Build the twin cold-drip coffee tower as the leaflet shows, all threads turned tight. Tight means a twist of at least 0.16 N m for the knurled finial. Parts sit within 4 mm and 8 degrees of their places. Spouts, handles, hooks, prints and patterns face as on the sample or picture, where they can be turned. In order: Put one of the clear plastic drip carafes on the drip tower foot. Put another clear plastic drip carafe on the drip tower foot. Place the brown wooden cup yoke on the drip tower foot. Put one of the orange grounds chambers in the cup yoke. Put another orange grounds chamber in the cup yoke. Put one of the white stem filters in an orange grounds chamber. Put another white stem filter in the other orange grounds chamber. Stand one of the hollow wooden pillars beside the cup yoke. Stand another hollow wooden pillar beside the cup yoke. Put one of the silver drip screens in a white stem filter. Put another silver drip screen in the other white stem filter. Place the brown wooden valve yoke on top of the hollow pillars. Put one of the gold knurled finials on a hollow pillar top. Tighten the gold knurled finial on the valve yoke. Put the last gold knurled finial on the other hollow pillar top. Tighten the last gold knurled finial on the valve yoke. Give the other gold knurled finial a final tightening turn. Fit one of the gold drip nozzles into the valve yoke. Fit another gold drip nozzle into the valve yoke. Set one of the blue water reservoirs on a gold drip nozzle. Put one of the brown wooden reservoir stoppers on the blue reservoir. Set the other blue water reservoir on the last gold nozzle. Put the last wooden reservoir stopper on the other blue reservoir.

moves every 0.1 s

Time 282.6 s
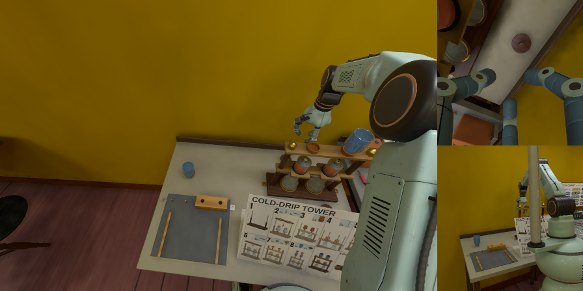C552 R592639370500600499511501599038t500473647i523514646m477513646e571537296 E506552

R497549510
R497550510
R497548509
R497545507
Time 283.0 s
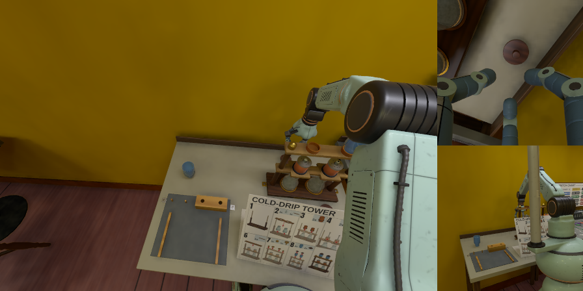C552 R590661375500600499511501599038t500473647i523514646m477513646e572550305 E506552

R497542506
R498533505
R499521503
R499510501
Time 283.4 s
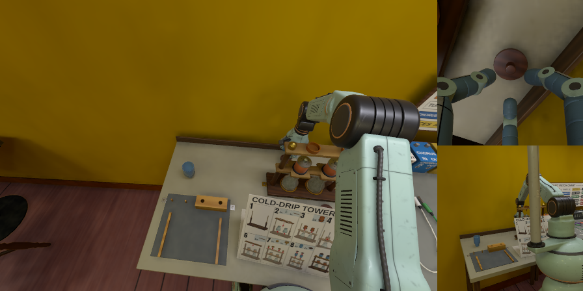C552 R589676377500600499511501599038t500473647i523514646m477513646e573560310 E506552

hold
R500500500
hold
R500501500t500505500i496498500m504498500
R500506500
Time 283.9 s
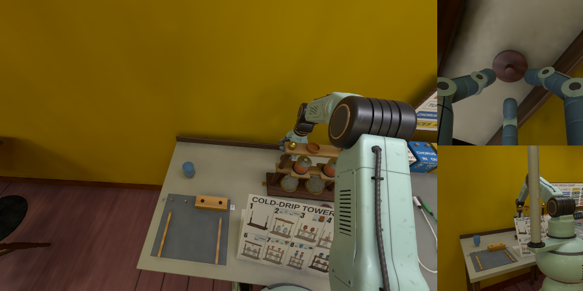C552 R589676377500600500511500599037t500474647i523513647m477513646e573560310 E506552

R500512500t500505500i496497500m504498500
R500517501t500505500i496497500m504498500
R500519500t500505500i496497500m504498500
R500516500t500505500i496498500m504497500
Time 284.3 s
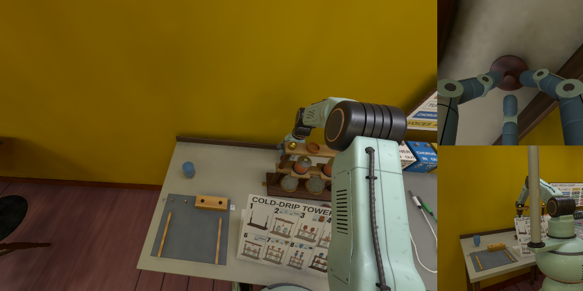C552 R589683377500600500511500599025t500481647i518510647m482511646e573565312 E506552

R500511500t500505500i496498500m504497500
R500505500t500505500i496498500m504497500
Rt500505500i496498500m504498500
Rt500505500i496497500m504498500
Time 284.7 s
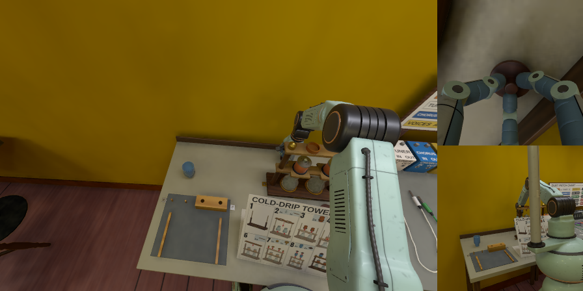C552 R589686377500600500511500599015t500486647i514508647m486508647e574567313 E506552

Rt500501499i499499499m501499499
Rt500508496i489494494m511494494
Rt500516490i480488486m520488486
Rt500521487i474485481m526485481
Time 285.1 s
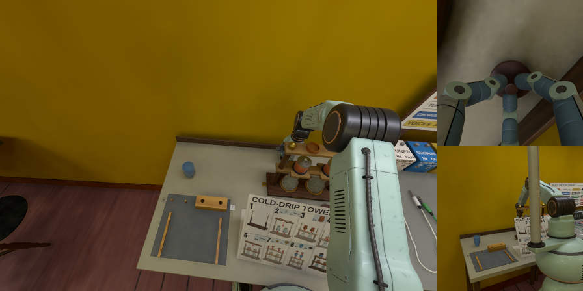C552 R589686377500600500511500599011t500488646i512507646m488507646e573567313 E506552

Rm525486482
R500499500
R500491500t500519489m524486483
R501482499
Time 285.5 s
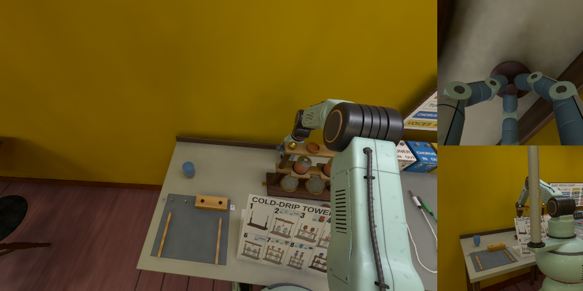C552 R589683377500600500511500599010t500489646i512507646m488507646e573566312 E506552

R503472497
R505465496
R506457494
R508453491499500501500
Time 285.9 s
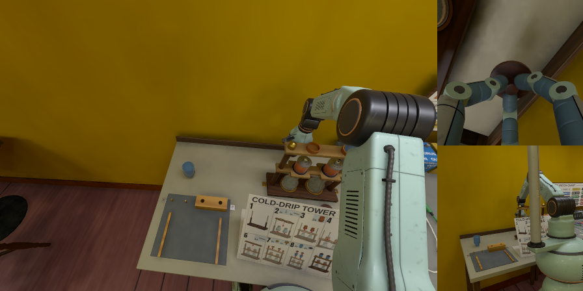C552 R592667375500600500511500599010t500489646i512507646m488507646e573555307 E506552

R509449491
R509449491
R509449490
R509449490
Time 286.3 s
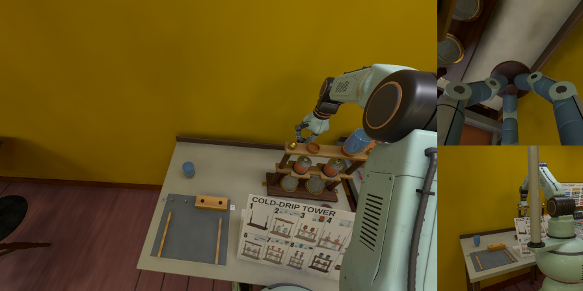C552 R596644370499600500511500599010t500489646i512507646m488507646e574541298 E506552

R509449491
R509449491
R509449490
R509450490
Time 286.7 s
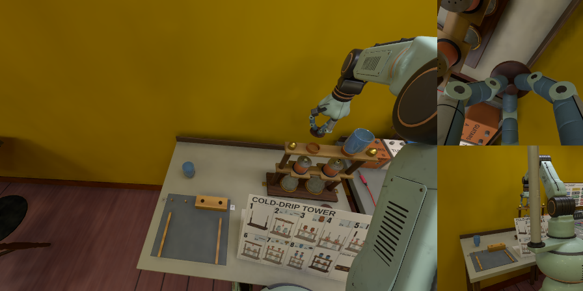C552 R600621366499600500511500599010t500489646i512507646m488507646e573531289 E506552

R509450489
R509449488
R509451486499500500500
R510451483
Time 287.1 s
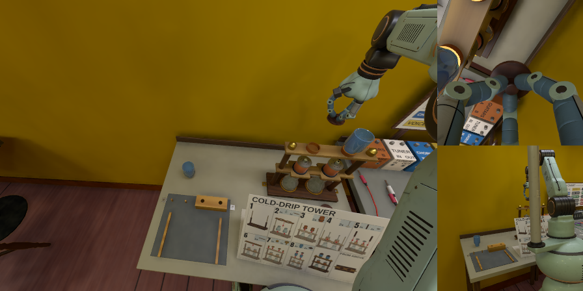C552 R603602361499600499511501599010t500489646i512507646m488507646e573524282 E506552

R511456476
R512463469499500501500
R512477462
R512492459
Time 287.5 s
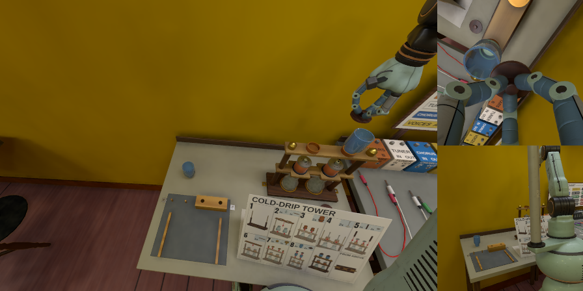C552 R609586346498600499511501599010t500489646i512507646m488507646e571517270 E506552

R508500466
R505502478
R503502489
hold
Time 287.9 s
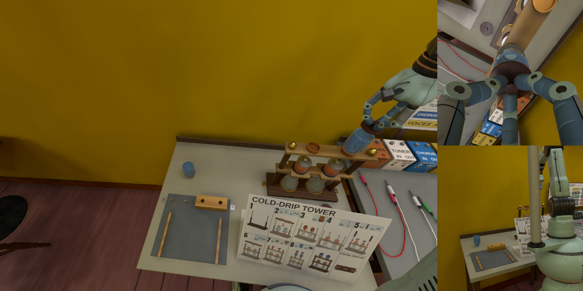C552 R611586337498600499511501599010t500489646i512507646m488507646e569513263 E506552

hold
hold
R499506500500500499500
R499511499501500499500
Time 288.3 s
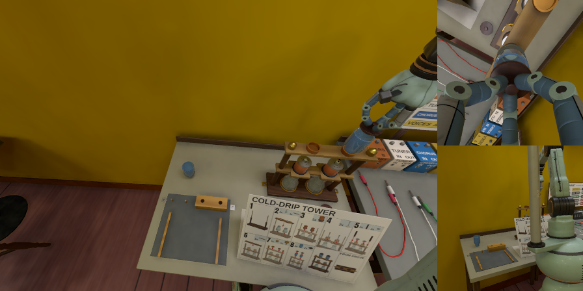C552 R610588337499600499511501599010t500489646i512507646m488507646e569513263 E506552

R499511499
R500509499
R500508500
R500506501
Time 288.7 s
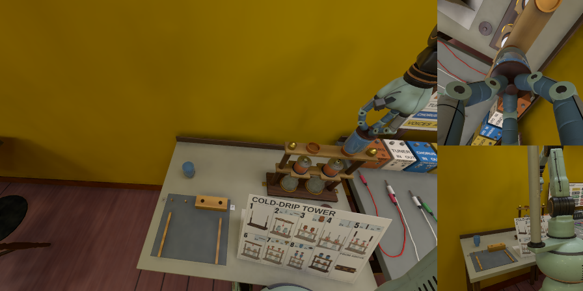C552 R610592337499600500511501599010t500489646i512507646m488507646e569513262 E506552

R499506500
R500507500
R500507500
R500508500
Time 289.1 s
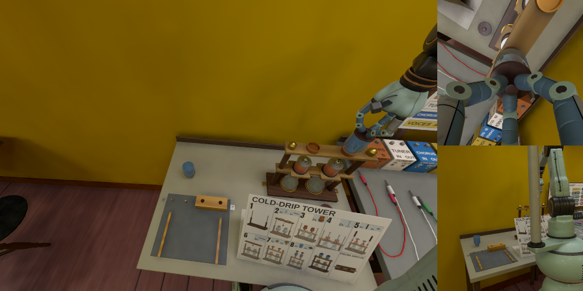C552 R610594337499600500511500599010t500489646i512507645m488507645e569513263 E506552

R500510500
R500512500
R500512500
hold
R500509501
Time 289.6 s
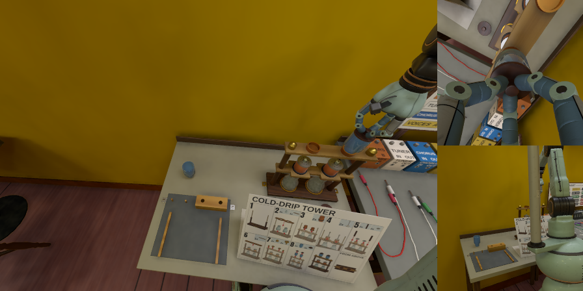C552 R610594337499600500511500599009t500489645i512507645m488507645e569513263 E506552

R500506501
R500503500
R500501500
R500501500
R500501500
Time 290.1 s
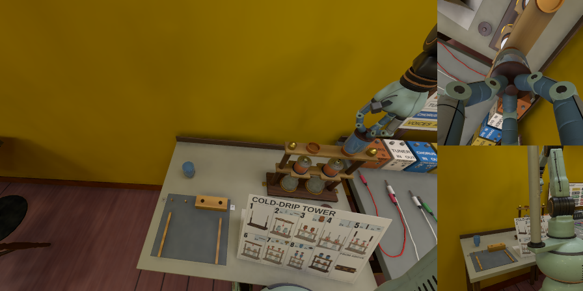C552 R610594337499600500511501599010t500488646i512507646m488507646e569513263 E506552

hold
hold
Rt500510495i487492493m513493493
Rt500501500i499500500m501500500
Rt500498500i502501500m498501500
Rt500497500i502501500m498501500
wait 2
Rt500499500
hold
R500496500
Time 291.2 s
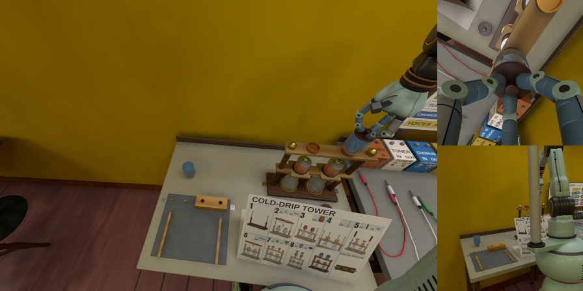C552 R610594337499600500511501599015t500486646i514509646m486508646e569513263 E506552

R500487500i501500500
R500481500
R500480500t500499500i499500500
R500486500t500498500i500500501m499501500
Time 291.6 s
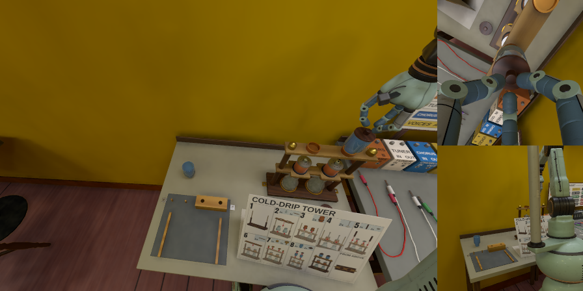C552 R610587337499600500511501599016t500485646i515509646m486508646e569512262 E506552

R500494500t500497501
Ri501500501m499501501
Ri501500500
hold
R495501502t500488500i511506500m490506500
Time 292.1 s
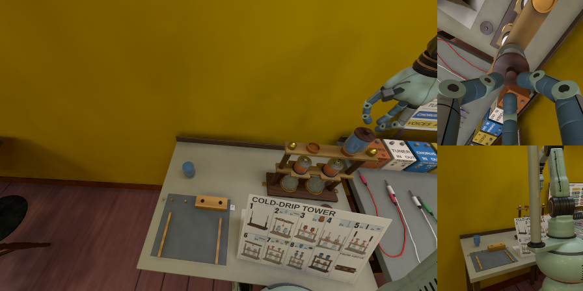C552 R610585337499600500511501599020t500482647i515509647m484509647e569512262 E506552

R486503506t500476500i521512500m480512500
R474506510t500472500i524514500m476514500
R462509514
R454512516
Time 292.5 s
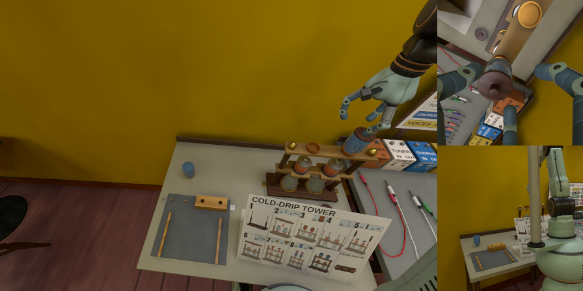C552 R600588341499600499511501599070t500456647i537521647m463521647e566512262 E506552

R450516515
R449519512
R450522509
R451523507
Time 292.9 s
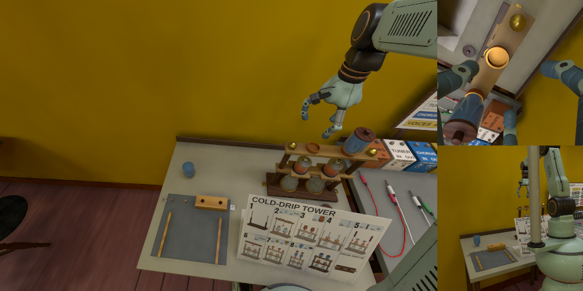C552 R577596346500600499511501599078t500453647i540523647m460523647e561512264 E506552

R452524506
R453526505
R453527504
R453527504
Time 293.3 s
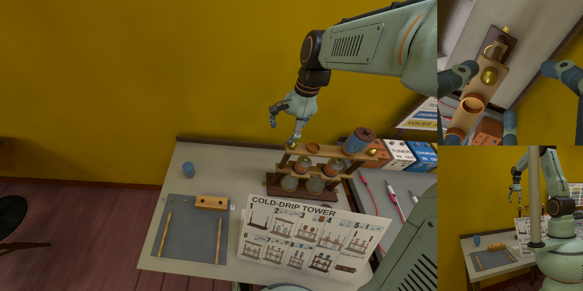C552 R556607349500600499511501599078t500452647i541523647m460523647e556514268 E506552

R453527503
R454528503
R454529503
R455529503
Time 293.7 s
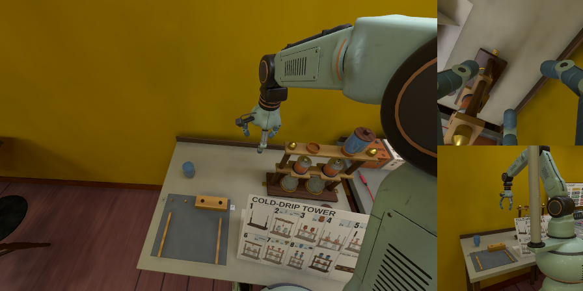C552 R536620350500600499511501599078t500452647i541523647m460523647e550518274 E506552

R454529503
R454530503
R455529503
R454530503
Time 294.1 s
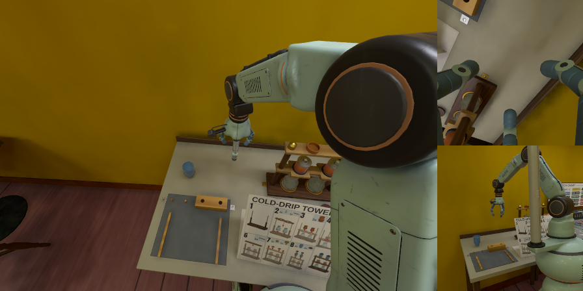C552 R516633351500600499511501599078t500452647i541523647m460523647e541524283 E506552

R454531503
R455530503
R455530503501500500500
R455531503
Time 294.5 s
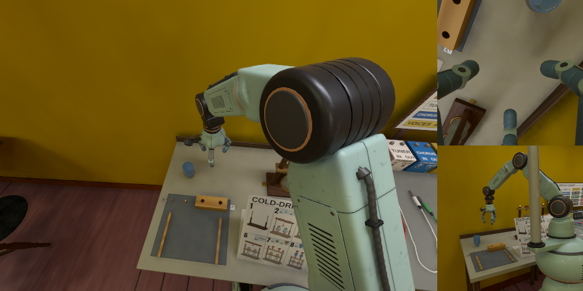C552 R495646353501600499511501599078t500452647i541523647m460523647e529534290 E506552

R455531504
R457530504
R459529503
R465524502
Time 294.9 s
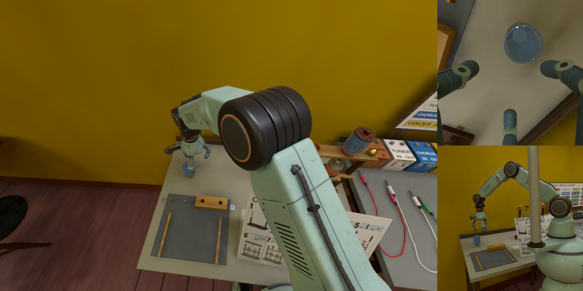C552 R479658354501600499511501599078t500452647i541523647m460523647e517548296 E506552

R475518501
R486510501
R494504501
R499501500
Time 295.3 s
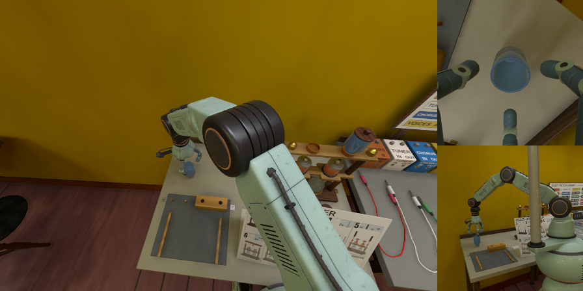C552 R469665355501600499511501599078t500452647i541523647m460523647e512554297 E506552

hold
hold
hold
R500506500t500505500i496498500m504497500
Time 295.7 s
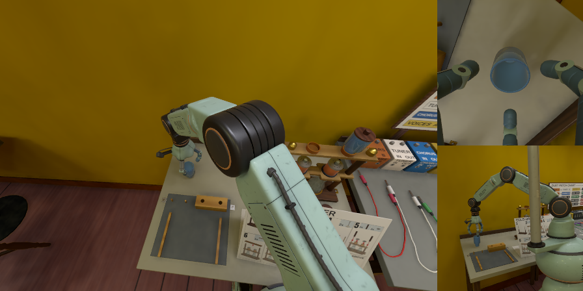C552 R469665355500600499511500599078t500452647i541523647m460523647e512554297 E506552

R500513500
R500518501t500505500i496498500m504497500
R500519501t500505500i496498500m505498500
R500515500t500505500i496497500m505498500
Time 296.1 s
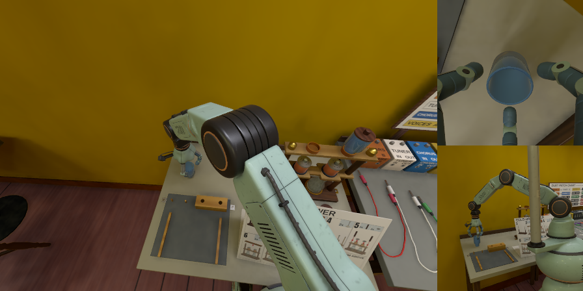C552 R469672355500600499511501599068t500458647i537521647m464521647e511558299 E506552

R500511500t500505500i496497500m505498500
R500506500t500505500i496497500m505497500
Rt500505500i495498500m505497500
Rt500506500i495498500m505497500
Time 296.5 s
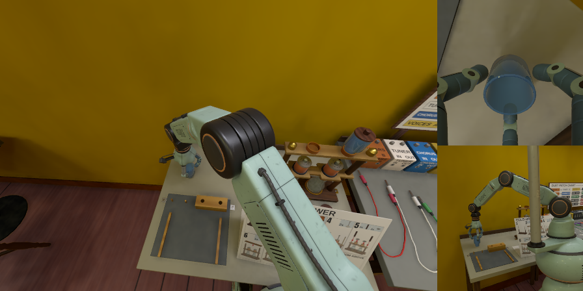C552 R469675355500600499511501599058t500463647i533518647m469518647e510560300 E506552

Rt500505500i495498500m505497500
Rt500506500i495497500m505497500
Rt500507498i492495497m508495497
Rt500519492i477486489m524486488
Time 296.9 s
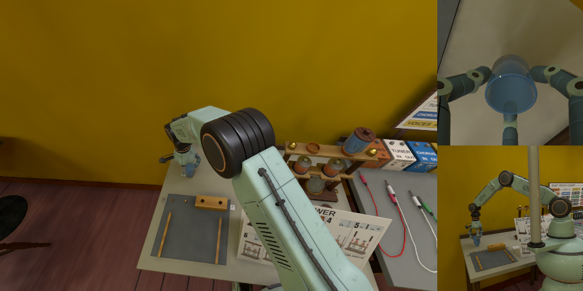C552 R469675355500600499511500599049t500468647i529517647m472516647e510560300 E506552

Rt500530485i464479477m537479476
R500499500t500533483i461477474m539477473
R500491500
R501483500t500531484m538478474
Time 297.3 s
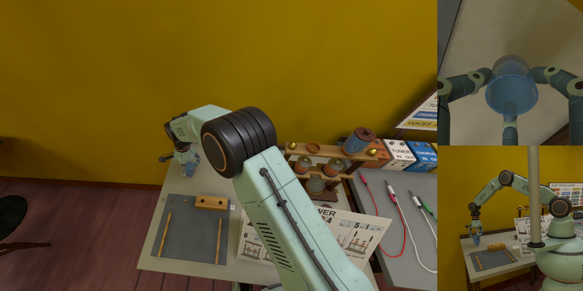C552 R469672355500600500511500599047t500470646i528517646m473516646e511559299 E506552

R507476499
R515471498
R524467498
R530466497
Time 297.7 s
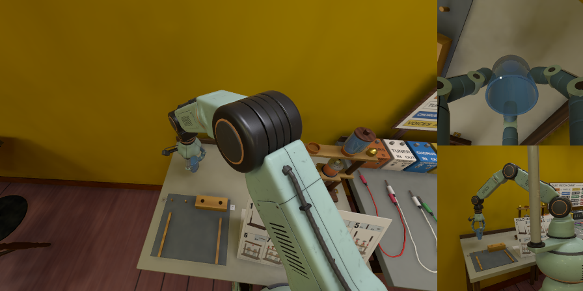C552 R477659354500600500511500599046t500470646i528517646m473516646e516549296 E506552

R534464497
R536462497
R536462497
R536462497
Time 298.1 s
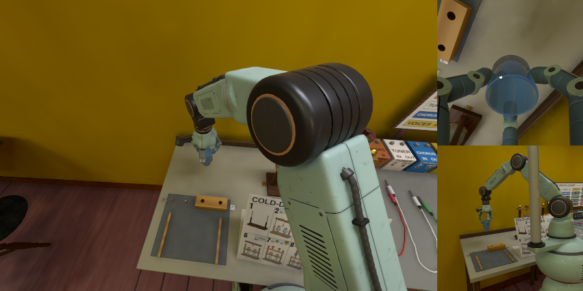C552 R493643353500600500511500599046t500470646i528517646m473516646e527535290 E506552

R537462497
R537464496
R537463497
R536464497
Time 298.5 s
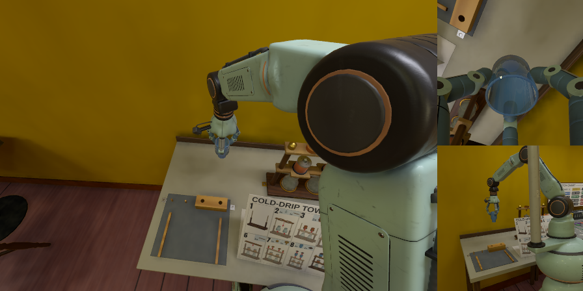C552 R509626351499600500511500599046t500470646i528517646m473516646e538524281 E506552

R537463497
R538463496
R538465496
R539465496
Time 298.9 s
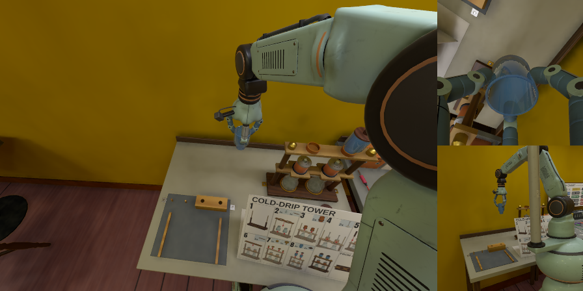C552 R525610350499600500511500599046t500470646i528517646m473516646e546517272 E506552

R539466496
R540467496t500530485m539479474
R541470495
R544470494
